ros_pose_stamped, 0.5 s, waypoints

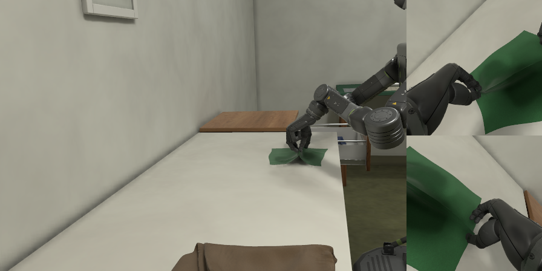R 479 -11 795, 0 0 -100, 100 3 0, 32, tips 14 23 125, 24 70 126, 7 70 125, -10 40 66, -21 39 59. L 473 197 837, 0 0 -100, -100 -4 0, 0, tips 15 -39 125, 25 -51 126, 7 -51 126, -10 -43 56, -22 -42 51. Base. Camera 360 1688 1227, 30 -93 -21, -95 -29 -7
right_pose: {position: {x: 0.4793, y: -0.0114, z: 0.7954}, orientation: {x: 0.695, y: 0.719, z: -0.001, w: 0.003}}
right_gripper: {position: 0.0319}
right_thumb: {thumb_x: 0.0144, thumb_y: 0.0231, thumb_z: 0.1246}
right_index: {index_x: 0.0239, index_y: 0.0703, index_z: 0.1259}
right_middle: {middle_x: 0.0066, middle_y: 0.0695, middle_z: 0.1254}
right_ring: {ring_x: -0.0100, ring_y: 0.0398, ring_z: 0.0663}
right_little: {little_x: -0.0210, little_y: 0.0394, little_z: 0.0595}
left_pose: {position: {x: 0.4728, y: 0.1974, z: 0.8371}, orientation: {x: -0.721, y: 0.693, z: 0.000, w: 0.002}}
left_gripper: {position: 0.0000}
left_thumb: {thumb_x: 0.0153, thumb_y: -0.0386, thumb_z: 0.1253}
left_index: {index_x: 0.0246, index_y: -0.0507, index_z: 0.1256}
left_middle: {middle_x: 0.0069, middle_y: -0.0514, middle_z: 0.1258}
left_ring: {ring_x: -0.0100, ring_y: -0.0430, ring_z: 0.0556}
left_little: {little_x: -0.0219, little_y: -0.0421, little_z: 0.0508}
base: {forward: 0.0000, left: 0.0000, turn_left: 0.000}

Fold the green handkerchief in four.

right_pose: {position: {x: 0.4791, y: -0.0119, z: 0.7925}, orientation: {x: 0.695, y: 0.719, z: -0.003, w: 0.002}}
right_gripper: {position: 0.0196}
right_thumb: {thumb_x: 0.0147, thumb_y: 0.0303, thumb_z: 0.1246}
right_index: {index_x: 0.0239, index_y: 0.0636, index_z: 0.1254}
right_middle: {middle_x: 0.0066, middle_y: 0.0628, middle_z: 0.1254}
right_ring: {ring_x: -0.0101, ring_y: 0.0398, ring_z: 0.0665}
right_little: {little_x: -0.0215, little_y: 0.0395, little_z: 0.0589}
left_pose: {position: {x: 0.4731, y: 0.1973, z: 0.8368}, orientation: {x: -0.721, y: 0.693, z: 0.001, w: 0.002}}
left_thumb: {thumb_x: 0.0162, thumb_y: -0.0541, thumb_z: 0.1194}
left_index: {index_x: 0.0219, index_y: -0.0427, index_z: 0.1225}
left_middle: {middle_x: 0.0059, middle_y: -0.0445, middle_z: 0.1222}
left_ring: {ring_x: -0.0104, ring_y: -0.0426, ring_z: 0.0558}
left_little: {little_x: -0.0215, little_y: -0.0421, little_z: 0.0507}
